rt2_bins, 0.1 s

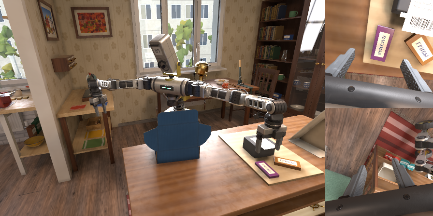R 476 -313 164, 0 9 -100, -100 -1 0, 50. L 347 701 134, 0 -1 -100, -69 73 -1, 90. Base. Camera 1216 714 636, -77 -53 -36, -55 83 -4

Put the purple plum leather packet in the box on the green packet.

0 128 128 128 128 128 128 139 128 129 128 128 128 128 46 128 128 128
